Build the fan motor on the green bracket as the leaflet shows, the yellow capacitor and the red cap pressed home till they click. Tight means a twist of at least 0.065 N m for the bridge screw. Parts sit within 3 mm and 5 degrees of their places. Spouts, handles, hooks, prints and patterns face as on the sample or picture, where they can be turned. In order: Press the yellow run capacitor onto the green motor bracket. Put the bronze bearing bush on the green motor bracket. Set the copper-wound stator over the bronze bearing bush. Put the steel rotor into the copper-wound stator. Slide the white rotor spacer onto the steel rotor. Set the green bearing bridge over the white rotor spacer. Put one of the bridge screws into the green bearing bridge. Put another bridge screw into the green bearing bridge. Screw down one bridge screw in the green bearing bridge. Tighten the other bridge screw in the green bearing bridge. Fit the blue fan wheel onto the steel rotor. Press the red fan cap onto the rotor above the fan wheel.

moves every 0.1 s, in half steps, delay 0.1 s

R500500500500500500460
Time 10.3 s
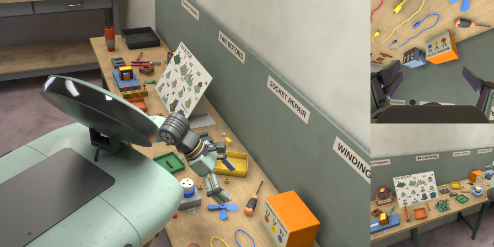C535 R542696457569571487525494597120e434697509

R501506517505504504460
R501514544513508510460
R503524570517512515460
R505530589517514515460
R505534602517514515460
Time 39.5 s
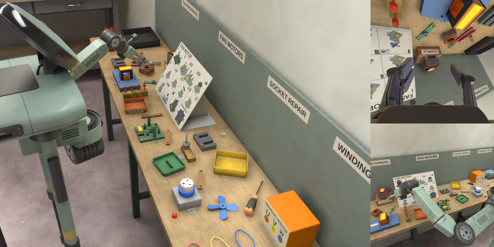C535 R451708691543565563435475571080e369706589

B505541482
B505539483
B504537484
B504535485
B504533485
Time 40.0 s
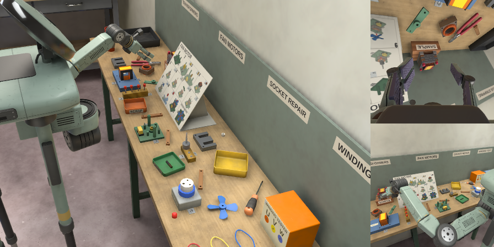C535 R456708705547565560439475576080e369706609

B504532485
B504530486
B503527488
B503526489
B503524490
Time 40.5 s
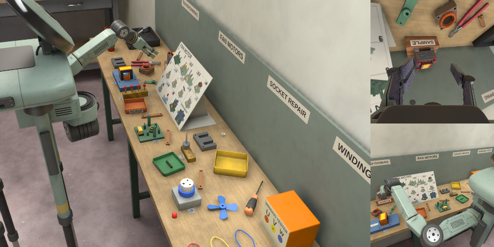C535 R462708716550565557443475578080e369706625

B502521491
B502518492
B502516492
B502514494
B501511495
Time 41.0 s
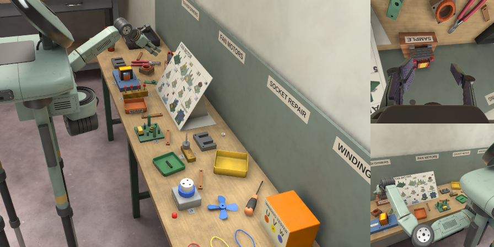C535 R465708722552565555446475580080e369706635

B501508496
B500506497
hold
hold
hold
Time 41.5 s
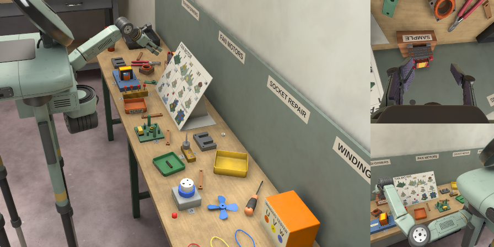C535 R466708725553565555447475581080e370706639

hold
hold
hold
hold
R494514505493492498500
R486532511486482495500
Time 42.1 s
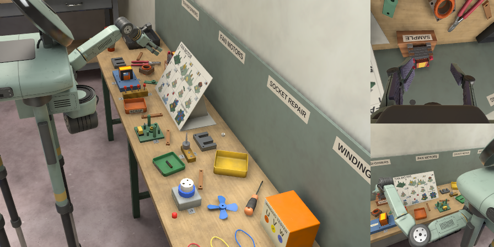C535 R466708724553565555446475581080e370706638

R479550516482478496500
R475558517485480497500
R472564519485478497500
R470566520485478497500
R473562521486478495500
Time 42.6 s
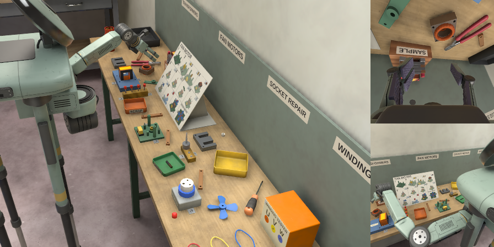C535 R459723729544571554430489571080e369710638

R473558518486478495500
R480546513485476497500
R487530510488478497500
R494514505493486498500
hold
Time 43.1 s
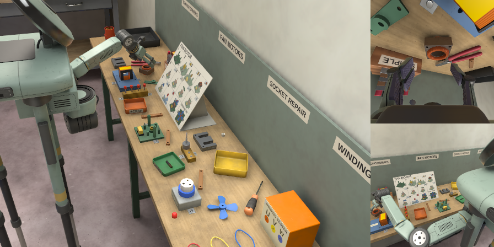C535 R454735733536576554417500556080e370714639

hold
hold
R492504509487500510500
R484508515475498517500
R488510511481500512500
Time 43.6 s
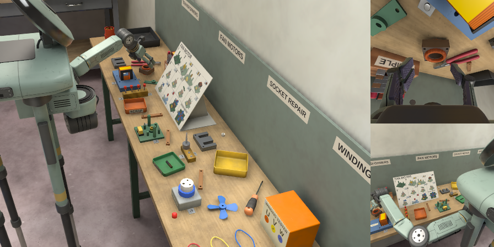C535 R453736734533581549417500556080e372712640

R495516504494500505500
R498520501
R502522499
R500526500
R500526500
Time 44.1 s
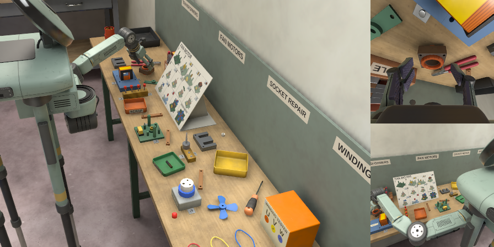C535 R452741735529585544417500555080e377711641

R500524500
R500522500
R500514500
hold
hold
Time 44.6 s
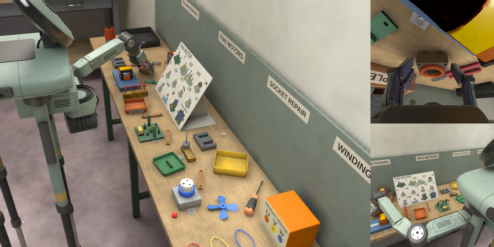C535 R452746735529585544417500555080e376714641

R500500500500500500460
R500500500500500500460
R500500500500500500460
R500500500500500500460
R500500500500500500460
R500500500500500500490
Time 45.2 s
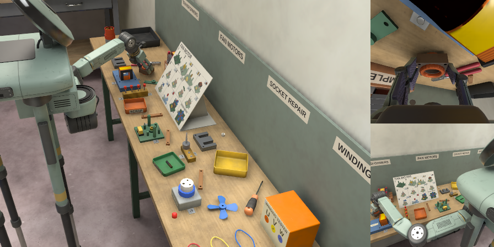C535 R452746735529585544417500555062e376714641

R500500500500500500490
R500500500500500500490
hold
hold
R500470500
R500440497498504501500
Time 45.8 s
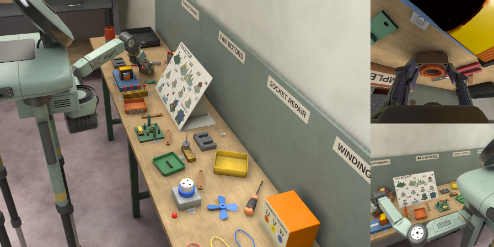C535 R452746735529585544417500555062e376714641

R504422479498514507500
R506430458497524512500
R509444443498530514500
R509456433495534514500
R508466428495534514500
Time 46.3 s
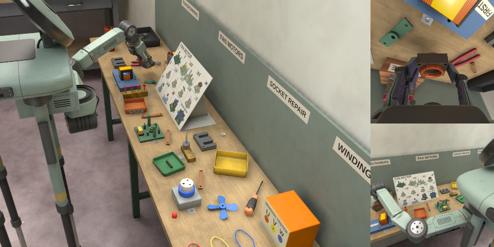C535 R453731727529588537426495568062e377704641

R510470424494534512500
R511472422494534512500
R511474422496534511500
R511478422494534509500
R509480423493534508500
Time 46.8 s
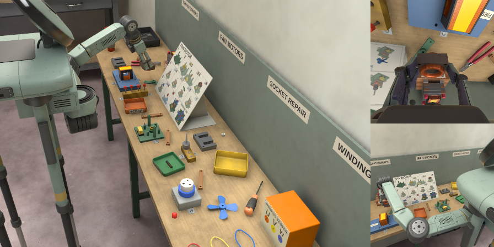C535 R456724708527593524451492587062e373699640

R510480424493534508500
R510480424495534506500
R511482422494536505500e497504500
R509484420494536505500
R511486422492534503500e495494496
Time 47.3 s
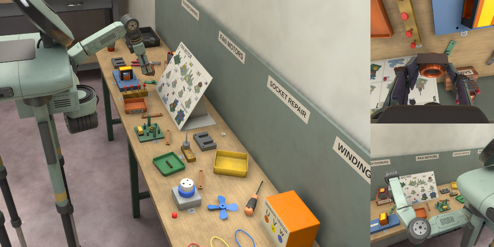C535 R458720687526596510482494598062e371698639

R511486422492536503500e487474490
R511486422493536500500e492478493
R512488423493534500500e491478492
R511490422492536499500e490474490
R511488419492536499500
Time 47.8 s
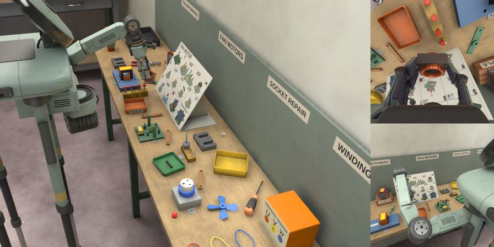C535 R461717667525597496514500599062e370694637

R511488422493534498500
R511492422492534496500
R512494420491536494500e505506504
R512492420491536494500e498488497
R511494422492534493500e502492499
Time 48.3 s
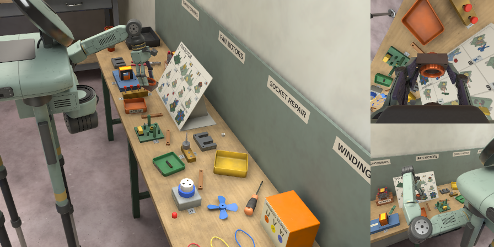C535 R464716646523596482545506589062e370693637

R509496420492534493500e505506504
R511496422491534492500e512518509
R512498423490534490500e513522510
R512500423490534490500
R511504422492534489500
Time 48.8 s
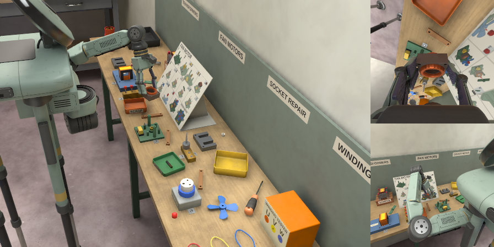C535 R468715623521592467573507568062e372696639

R510508424490532487500
R510512427490532487500
R509522433490532487500
R509532440489530486500
R506538465492520489500
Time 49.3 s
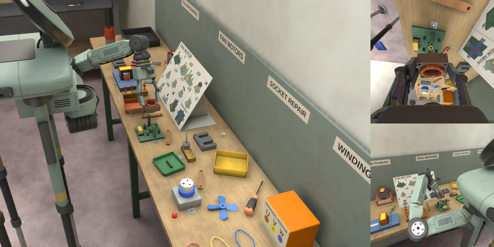C535 R470719605519588456589503545062e377704642

R500540487495512494500
R499524498
hold
hold
R500512503
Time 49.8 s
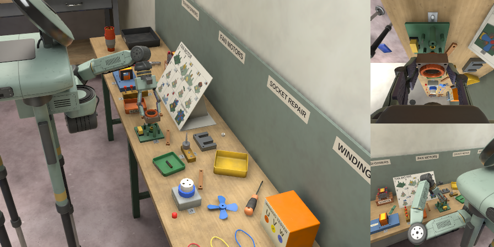C535 R471727600519585450594500535062e378714642

R500528503
R501532502e492518496
R500530503e489514496
R500520503
R498510501
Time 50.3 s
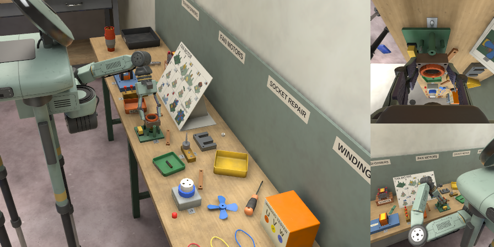C535 R471734600519585450594500535062e377717641

R500510500
R500514500
R500514500
R498512501
R498506501
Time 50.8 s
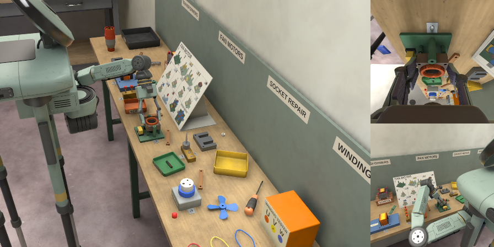C535 R471739600519585450594500535062e376720641

hold
R500500500
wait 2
R500498500
R500500500500500500510
hold
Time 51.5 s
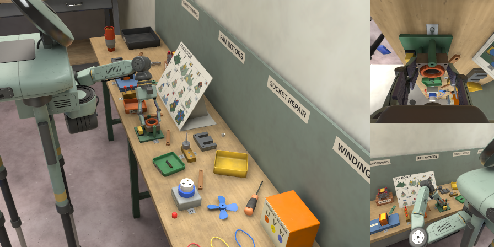C535 R471740600519585450594500535062e376721640

R500498500
hold
R500500500
hold
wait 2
R500470500
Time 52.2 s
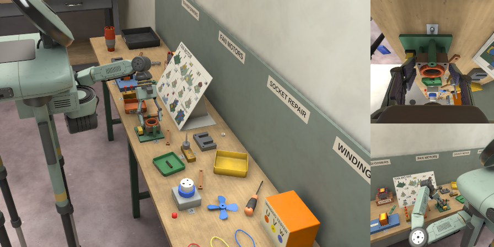C535 R471739600519585450594500535072e376720640

R506440495499498498460
R529430475498492497460
R555440453494484495460
R574454436491480494460
R581468431490482493466
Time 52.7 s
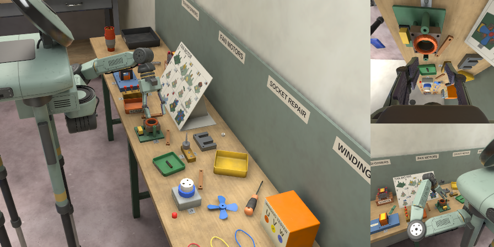C535 R481724592526582449590499544050e385711644

R584478428490482493500
R584484428490480493500e566468510
R585488427488480491500e566472507
R584490428488482491500e571474504
R568494443487482493500e550486502
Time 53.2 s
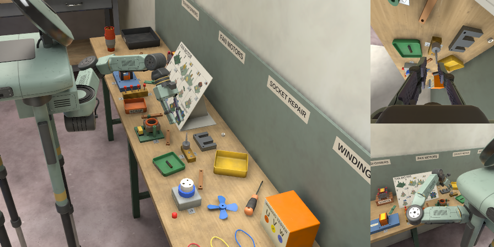C535 R501720575538576447582499557024e400704646

R550496460487482493500e530494500
R524498479491488494500e512498499
hold
R500500500
hold
